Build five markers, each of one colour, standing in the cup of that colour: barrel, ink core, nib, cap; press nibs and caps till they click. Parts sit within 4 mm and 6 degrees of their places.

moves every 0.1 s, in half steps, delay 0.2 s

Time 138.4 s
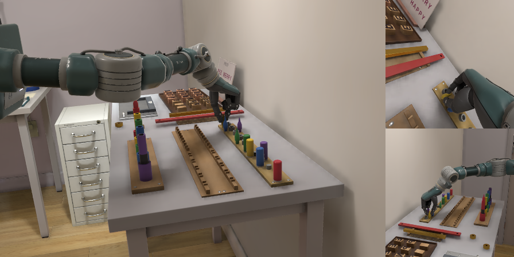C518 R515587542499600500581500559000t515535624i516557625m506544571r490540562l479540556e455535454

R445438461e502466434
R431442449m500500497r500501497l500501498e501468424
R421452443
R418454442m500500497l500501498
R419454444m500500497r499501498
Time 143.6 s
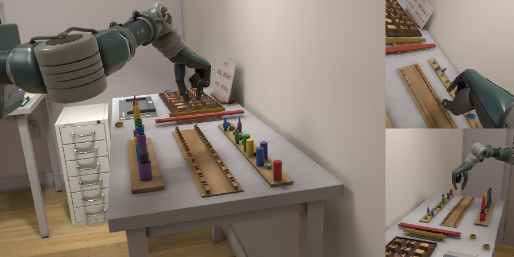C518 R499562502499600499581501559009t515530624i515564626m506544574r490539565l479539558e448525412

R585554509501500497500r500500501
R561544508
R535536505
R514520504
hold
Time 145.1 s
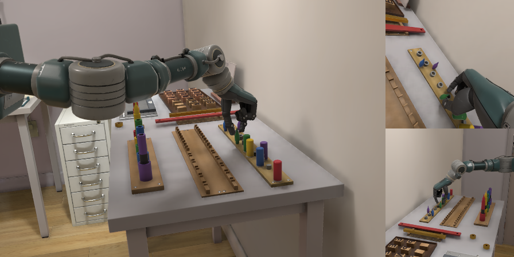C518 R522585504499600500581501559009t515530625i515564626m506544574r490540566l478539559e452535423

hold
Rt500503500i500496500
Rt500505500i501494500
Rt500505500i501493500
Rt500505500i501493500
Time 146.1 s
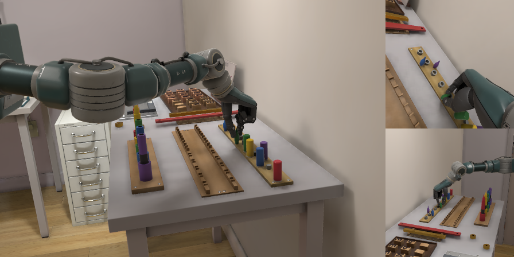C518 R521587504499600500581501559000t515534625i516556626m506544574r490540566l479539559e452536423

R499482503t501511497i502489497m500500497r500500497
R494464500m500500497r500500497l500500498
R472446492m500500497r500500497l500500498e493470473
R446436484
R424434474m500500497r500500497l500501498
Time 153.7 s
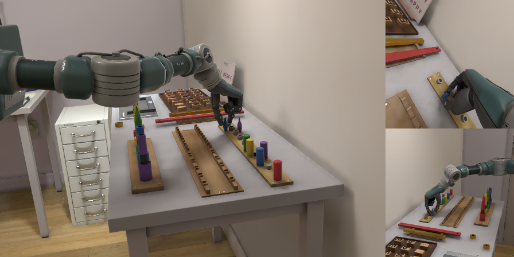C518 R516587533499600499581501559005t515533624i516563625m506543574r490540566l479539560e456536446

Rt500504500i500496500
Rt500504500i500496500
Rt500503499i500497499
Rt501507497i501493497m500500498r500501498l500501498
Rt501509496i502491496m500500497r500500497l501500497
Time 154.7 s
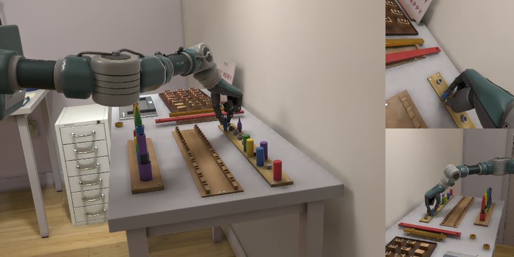C518 R516586533499600499581501559000t515537624i516558625m506544571r490540563l479539556e456534446

R457444436
R447454425500500500500i501490497m500500497r500501497l500501498
R441460422e478482406
R440464423m500500497l500501498e473482408
R440466423e470480413
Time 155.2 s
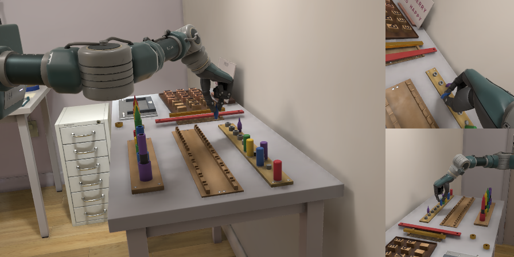C518 R507573521500600499581501559000t515538624i516558625m506544567r490540559l479540553e454529430

R439470421m500501498r500501499l500501499
R438470419
R437468421
R435474422r499501499l500501500
R433476423
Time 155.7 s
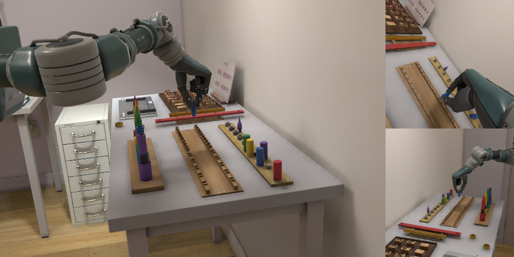C518 R490563497500600500581500559000t515538624i516558625m506545563r490542557l478541551e442524401

R431480423e433490423
R430482426e429488428
R427488431
R431496440
R445502461
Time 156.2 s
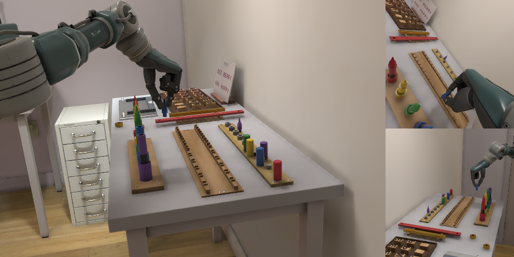C518 R474557477500600500581501559000t515538624i516558625m506545563r490542556l478542551e429521385

R462504481
R481504493
hold
hold
hold
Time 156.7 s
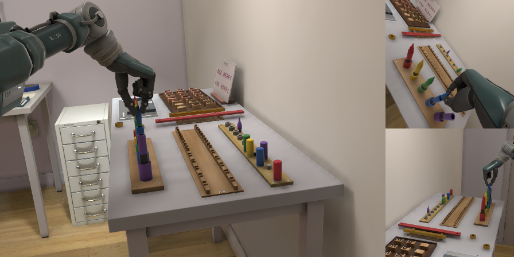C518 R462558467499600500581501559000t515538624i516558625m506545563r490542556l478542551e416522376

hold
hold
R498500501501500497500
R498502501503500497500
R498502501503500497500
R498502501503500497500
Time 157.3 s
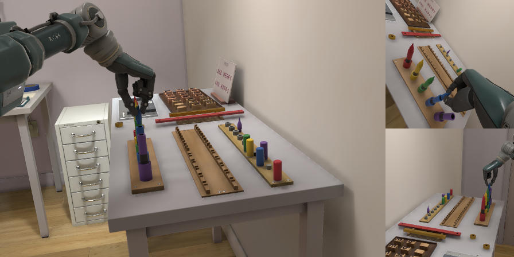C518 R462558467500600500581500559000t515538624i516558625m506545563r490542556l478542551e416522375

R498502501503500497500
R496502501503500497500
R496504501t500508498r500501500
R498508501
R499510503
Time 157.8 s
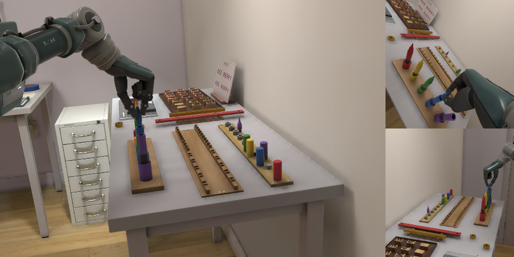C518 R462559467502600503581496559000t515538624i516558625m506545563r490542556l478542551e413523374

R499512503
R499512503
R498510501
R498510501
R497512503
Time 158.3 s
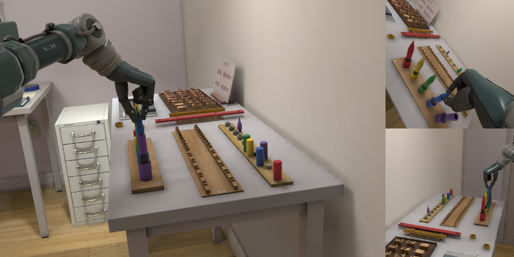C518 R462562467502600503581496559000t515537624i516557625m506545563r490543556l478542551e412524374

R497512503
hold
R498510501
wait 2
R496506501t501504499i501495499
R496502501t501500500i500499500
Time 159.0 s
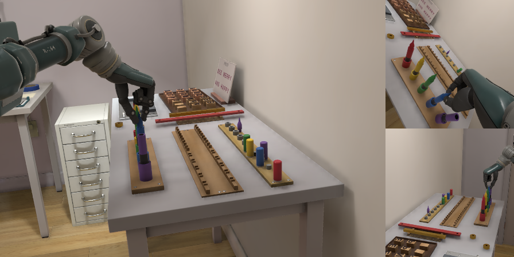C518 R462562467503600504581495559000t515537624i516558625m506545563r490543556l478542551e412525374

R496498501t500499500i500501500
R497494503t500498500i500501500
R497482503t500498500i500502500
R502464506t500497500i500503500
R517450520t500495500i499504500m500498503r500498503l501498502
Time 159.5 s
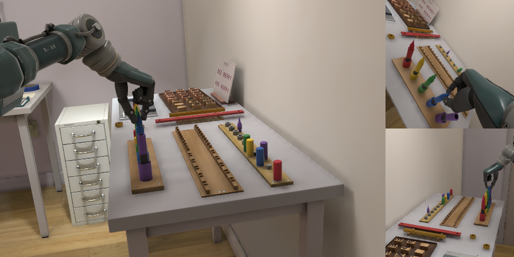C518 R462561467502600503581496559002t515535624i516559626m506545563r490543556l478542551e413524374

R536448539m500498505r500497504l500499503
R559470561499500503500m500499508r500498506l501498505
R572496574r500500504l500499504e582490566
R577512578498500501500m500500504r500500503
R577518576m500500502r500500502l500500502
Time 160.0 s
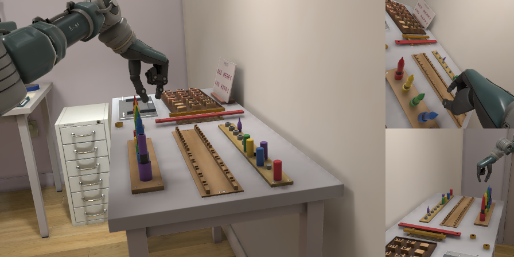C518 R472552477501600503581497559008t515530624i515564626m506543569r490540561l478540555e424521381

R575524577m500500502r500500502
R574528575500500500500r500500502l501500502
R576530574m500501502r500500502
R576532574497500499500
R574534575
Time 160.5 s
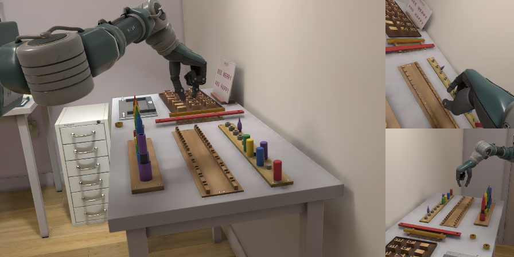C518 R495558499500600502581499559008t515530624i515564626m507543573r490540565l479540559e446523406

R574536575l500499501e534512586
R574538573500502500500e529512591
R573540571e525514597
R570544568499500498500
R564544562499500498500
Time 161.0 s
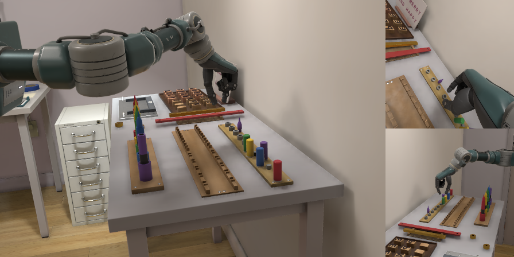C518 R515568519499600500581501559008t515530624i515564626m507544574r490540566l478539560e455526432

R546540544
R528530527499500498500
R512516511
R503504503499500498500
hold
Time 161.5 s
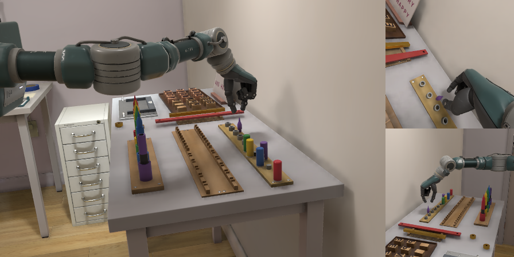C518 R526577529499600499581501559008t515530624i515564626m507544574r490540566l478539560e456530448

hold
R496510501
R496522501
R498534501
R498540501
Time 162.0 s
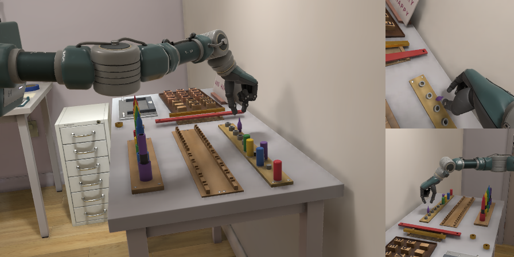C518 R526579529499600499581501559008t515530624i515564626m507544574r490540566l478539560e456531448

R498536501
R499524503
R496512501
R496504501
hold
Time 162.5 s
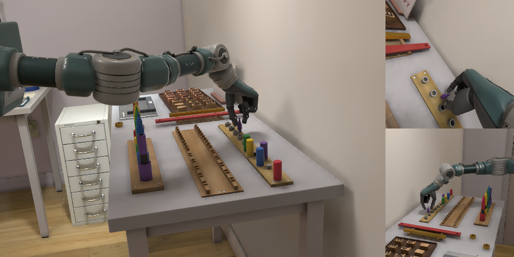C518 R526587529499600499581501559008t515530624i515564626m507544574r490540566l478539560e455535449

Rt500503500i500496500
Rt500505500i501494500
Rt500505500i501493500
Rt500505500i501493500
Rt500501499i500497499
Rt501505498i501494497m500500499l501501499
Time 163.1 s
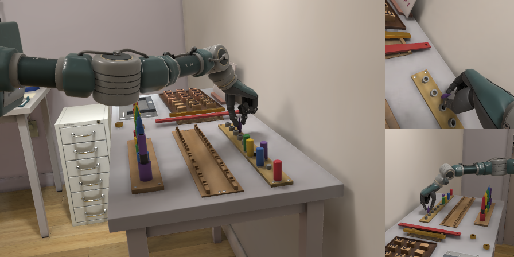C518 R526587529499600499581501559002t515534625i516559626m507544574r490540566l478539560e455535449

Rt501510497i501491496m500500497r500500497l501500497
Rt501511497i501491497l501500497
Rm500500497r500500497l501500497
R496484501i502490497m500500497r500500497l501500497
R495468497m500500497
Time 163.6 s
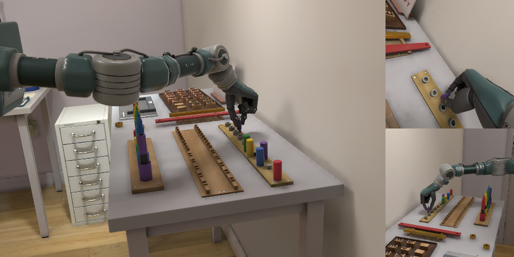C518 R526587529499600499581501559000t515535624i516557625m507544572r490540563l479539557e455535449

R481454479m500500497r500500497l500500498e500474462
R461448458m500500497r500501497l500500498
R448450437
R439458427m500500497r500501497l500501498
R436466424
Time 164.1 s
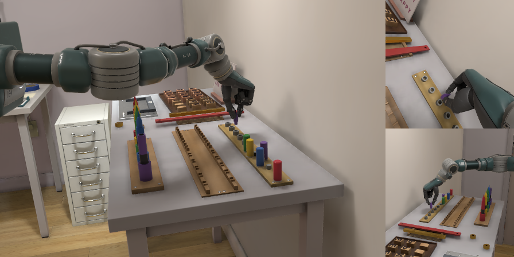C518 R521577523500600499581501559000t515535624i517556626m507544567r490541559l479539553e455530436

R433468423t502510497m500500497r500501498
R433470423e466486406
R433470423i501491497m500501498r500501499l500501499e460486408
R433472423e455488412
R433474423e450490415
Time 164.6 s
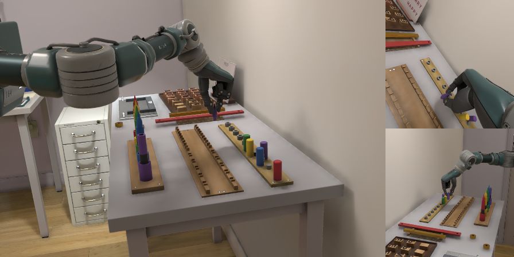C518 R504568502500600500581500559000t515535624i517556626m507544563r490542556l479540552e447526410

R433474423e444490417
R433478421e439490421
R433478421e433488423
R433478421
R433478421
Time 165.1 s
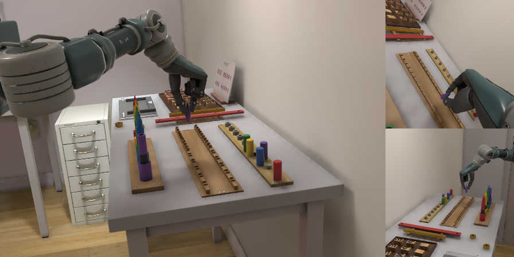C518 R489562482500600500581500559001t515535624i516556626m507545563r490542556l478541551e435524392

R435480420
R436486424
R440490431
R456498449
R473506469
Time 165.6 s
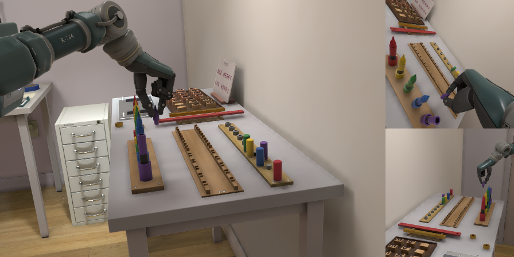C518 R470557459500600500581501559001t515535624i516556626m507545563r490542556l478541551e409522371

R488506487
hold
hold
hold
R499504503
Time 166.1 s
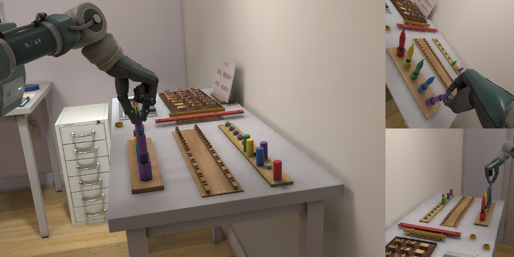C518 R465558452499600500581501559001t515535624i516556626m507545563r490542556l478541551e402523369

R499508503502500499500
R498510501
R498510501
R499510503
R499510503
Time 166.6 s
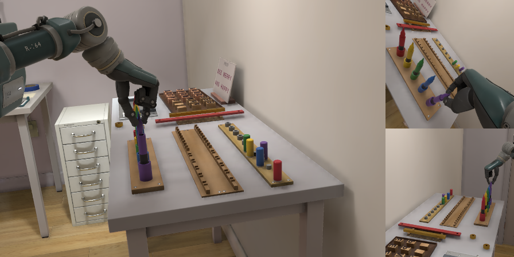C518 R465560452499600500581500559001t515535624i516556626m507545563r490542556l478541551e402523369

R499510503
R499510503
R499510503499500498500
R496510501
R496510501
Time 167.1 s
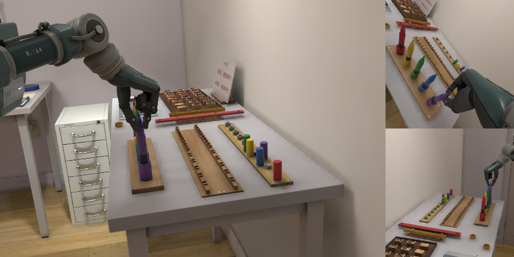C518 R465562452500600500581500559001t515535624i516556626m507545563r490542556l478541551e401524368

hold
hold
R499504503t501505499i501495499
R496500501t500499500i500499500
R496496501i500501500
R497492503t500501500i500499500
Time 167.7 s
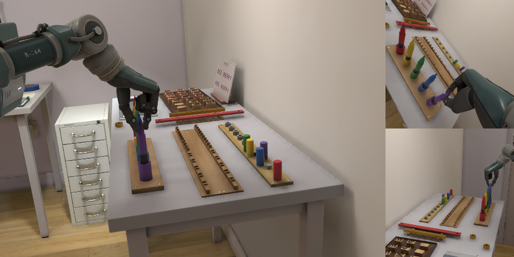C518 R465562452500600500581500559001t515535624i516557626m507545562r490542556l478541551e401524368

R497480503t500501500i500501500
R501466502t500499500
R520452498t500492500i499509499m500500502r500499502l500499501e513484506
R545448496t500490500i499511499m500499505r500499504l500499503e527484512
R573468491t500493500m500497506l501498506e542490520
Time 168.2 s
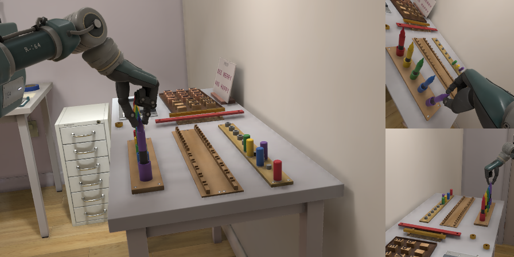C518 R466557452500600500581500559003t515533625i516558626m507545562r490542556l478541551e403522369

R593498489m500500505r500499506
R601516487m499501504
R601524487m499501504r500499504l500500503
R598528485m500500502l500500502
R596534486m500500502r500500502
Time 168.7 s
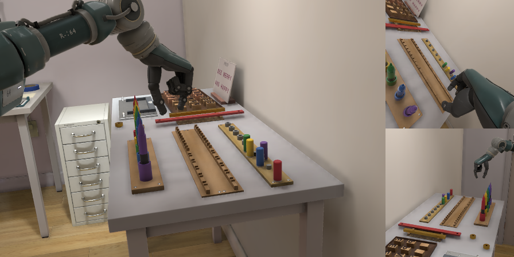C518 R486553450499600500581501559016t515525625i515569625m507544569r491540563l479539557e413522374

R597538488m500500502l500500501e550512537
R597540488497502499500e554510544
R596540486m500500502e550514545
R593544487e552516551
R589546488m500500501
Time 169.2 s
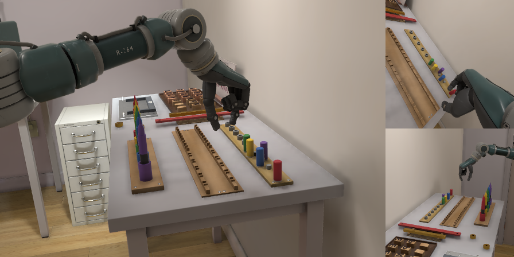C518 R515564445499600500581501559017t515525625i515569625m506544573r491540566l478539559e430526387

R579544490
R554540493
R530528497
R512516498
hold
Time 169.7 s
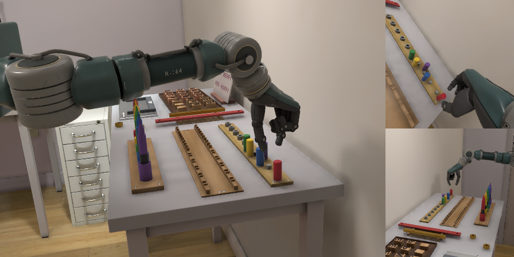C518 R535575443499600500581501559017t515525625i515569625m506544574r491540566l478539559e440530399

hold
hold
R499506504500500500500
R500514506
R500526506
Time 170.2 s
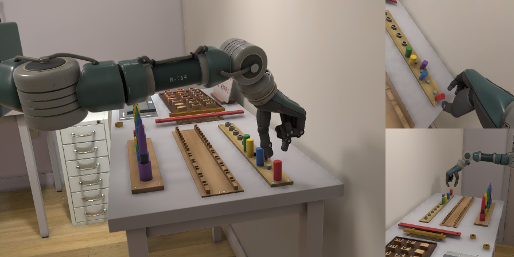C518 R536577442500600500581500559017t515525625i515569625m506544574r491540566l478539559e440531399

R499534503
R499532503
R499520503
hold
R496502501
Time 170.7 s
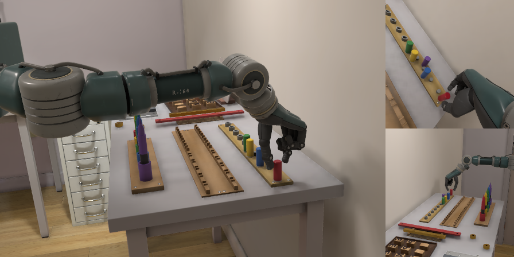C518 R537585443499600500581501559017t515525625i515569625m506544574r491540566l478539559e441535401

Rt500503500i500498500
Rt500506500i500496500
hold
Rt500505500i500496500
Rt500504500i500496500
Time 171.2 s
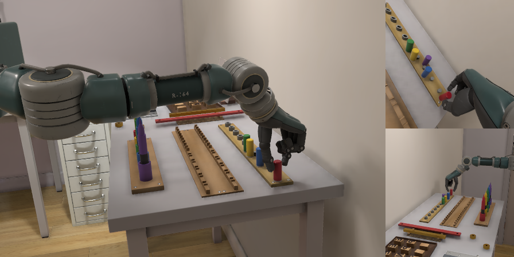C518 R537585443499600500581501559010t515530625i516566625m506544574r491540566l478539559e441535400

Rt500505500i500496500
Rt500505500i500496500
Rt500502499i500498499
R499498503t501506498i501494498m500500498r500500499l500501499
Rt501510497i501490497m500500497r500500497l501500497
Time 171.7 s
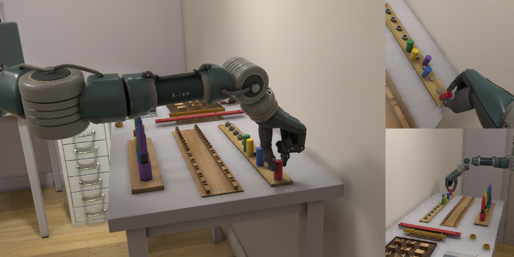C518 R537585443499600500581501559005t515533625i515563626m506544574r491540566l478539559e441535400

R497496503t501510497m500500497l501501497
R496482501m500500497r500500497
R493466504m500500497r500500497l501500498
R475452521m500500497l500500498
R454446540m500500497r499500497l500500498e486472475
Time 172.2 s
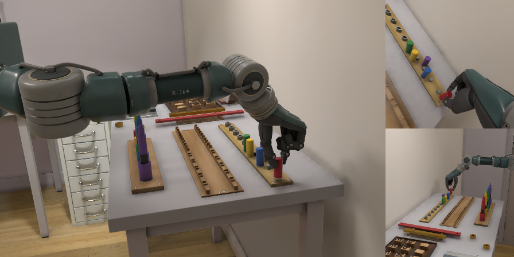C518 R537583443500600500581500559004t515534624i515562625m506544571r491540562l479540556e441534400

R437446554
R428454563m500500497r500501497l500501498
R423462567
R423462567m500500497r500501498l500501498
R421464567
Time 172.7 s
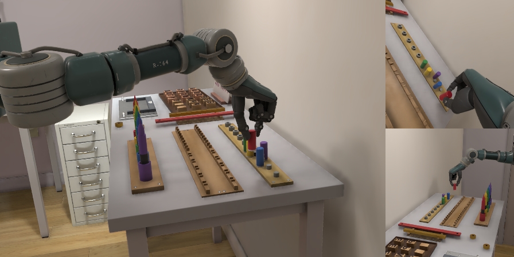C518 R520569457500600500581500559004t515534624i515562625m506544566r490541558l479541553e436527393

R421466569
R421466569m500501498r500501499l500501499e499480498
R421466569501498502500
R421468569
R421470567r499502499
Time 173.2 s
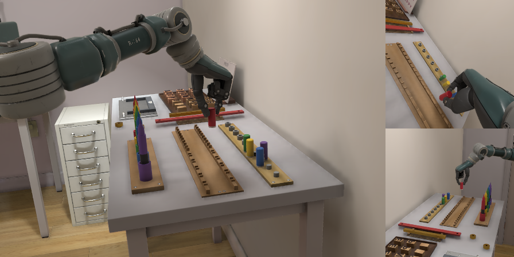C518 R500560474500600500581501559004t515534624i515562625m507545563r490542556l478542551e435522391

R421470567
R419470570
R419472570e522472531
R419472570
R419474570
